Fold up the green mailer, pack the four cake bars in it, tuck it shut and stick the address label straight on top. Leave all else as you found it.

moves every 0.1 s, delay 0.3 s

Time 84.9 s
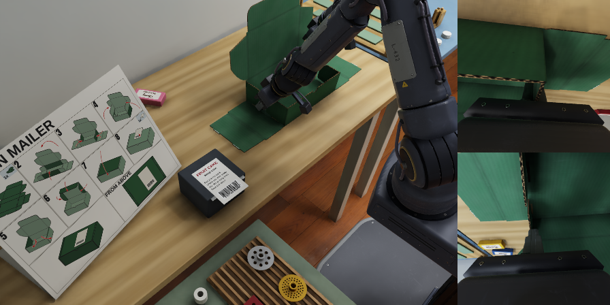C549 R560685516470590531428500430000e625577469 L522701471464586537428500431002e572582425

R546495528502501502540
R545497529502501502536 L500502499501500500500
R544502532 L500502499502500498500
R540509533 L500502499504500497500
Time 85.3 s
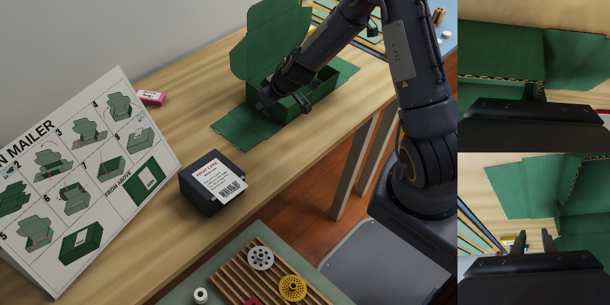C549 R578679526469589533427500431039e639571473 L522701471464586537428500431002e572582425

R536515532 L500502498504500496500
R532520529 L500502498505500495500
R520532517 L500502498505500495500
R507541505 L500502499505499495500
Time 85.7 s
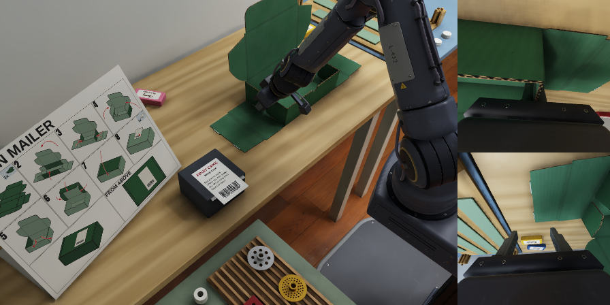C549 R596682540468588534427500431068e652571482 L522701471467586540428504431002e570582423

R496529495498500502500 L500502499
R492510491496500504500
R491496490495500507500 L501502499499500501500
R490490490494500508500 L501502499497500503500
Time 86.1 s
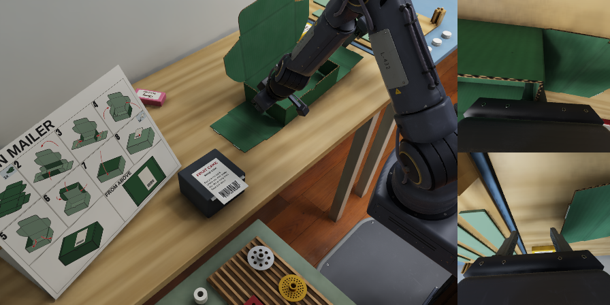C549 R602696546468588534427499431068e653578493 L521701471472585545429513431002e562581418

R490488489493500508500 L502502501497500503500
R488487488492500508500 L502502501498500503500
R484488484490499510500 L502502501498500502500
R480487480488499513500 L502502501498500502500
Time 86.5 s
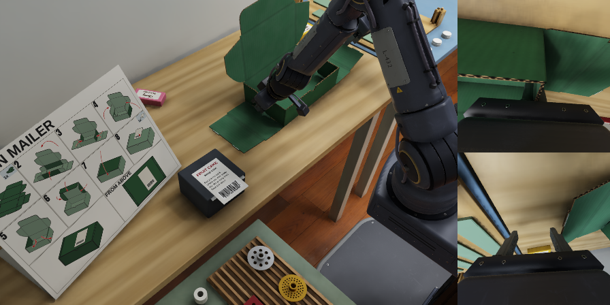C549 R599694543459587527428487432067e660581498 L521701471469585542429509430002e564581419

R478487479487500514500 L502502501498501503500
R476485478488500514500 L502502501498500502500
R473484475490500512500 L502502500500500501500
R469484470491500510500 L502502500
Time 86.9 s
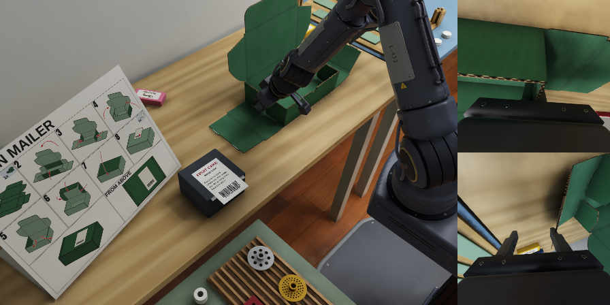C549 R592689536446583513432465436068e672584502 L521701471465586538428502430002e570582423

R468486470494500507500
R471490472
R474495475
R477499477501499499500
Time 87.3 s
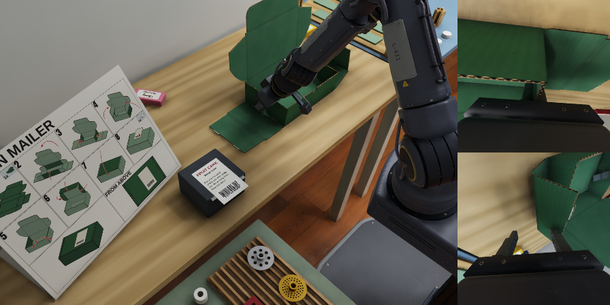C549 R581683526433574502438446443068e678589506 L521701471464586537429500430002e572582425

R479502479503499497500
R479504479505500495500
R479506479506500493500
R482508481507500491500
